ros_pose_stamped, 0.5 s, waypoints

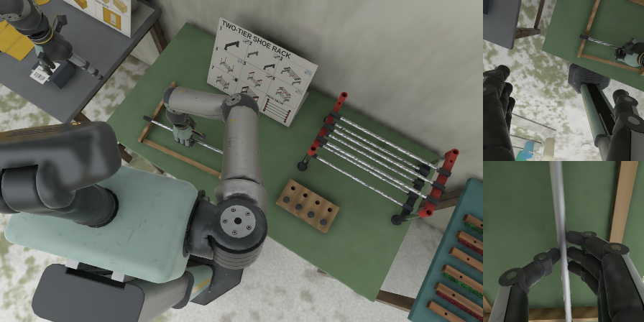R 437 77 47, 0 0 -100, -98 19 0, 6, tips 0 -12 144, 23 11 146, 0 11 146, -23 11 146. L 430 363 443, -1 0 -100, 0 -100 0, 126, tips 0 76 145, 23 -74 147, 0 -74 147, -23 -74 147. Base. Camera 39 -260 1260, 28 8 -96, 24 -97 -1
right_pose: {position: {x: 0.4370, y: 0.0767, z: 0.0466}, orientation: {x: -0.637, y: 0.771, z: -0.002, w: 0.001}}
right_gripper: {position: 0.0058}
right_thumb: {thumb_x: 0.0000, thumb_y: -0.0123, thumb_z: 0.1438}
right_index: {index_x: 0.0230, index_y: 0.0115, index_z: 0.1457}
right_middle: {middle_x: 0.0000, middle_y: 0.0112, middle_z: 0.1462}
right_ring: {ring_x: -0.0230, ring_y: 0.0111, ring_z: 0.1459}
left_pose: {position: {x: 0.4296, y: 0.3630, z: 0.4431}, orientation: {x: -1.000, y: 0.000, z: 0.003, w: 0.002}}
left_gripper: {position: 0.1261}
left_thumb: {thumb_x: 0.0000, thumb_y: 0.0757, thumb_z: 0.1449}
left_index: {index_x: 0.0230, index_y: -0.0741, index_z: 0.1465}
left_middle: {middle_x: 0.0000, middle_y: -0.0741, middle_z: 0.1465}
left_ring: {ring_x: -0.0230, ring_y: -0.0741, ring_z: 0.1465}
base: {forward: 0.0000, left: 0.0000, turn_left: 0.000}

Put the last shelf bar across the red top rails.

right_pose: {position: {x: 0.4574, y: 0.0383, z: 0.1219}, orientation: {x: -0.633, y: 0.774, z: -0.005, w: -0.001}}
right_gripper: {position: 0.0000}
right_thumb: {thumb_x: 0.0000, thumb_y: 0.0067, thumb_z: 0.1342}
right_index: {index_x: 0.0230, index_y: 0.0001, index_z: 0.1415}
right_middle: {middle_x: 0.0000, middle_y: -0.0017, middle_z: 0.1412}
right_ring: {ring_x: -0.0230, ring_y: -0.0005, ring_z: 0.1417}
left_pose: {position: {x: 0.4296, y: 0.3628, z: 0.4432}, orientation: {x: -1.000, y: 0.000, z: 0.001, w: 0.000}}
base: {forward: 0.0000, left: -0.0004, turn_left: 0.000}
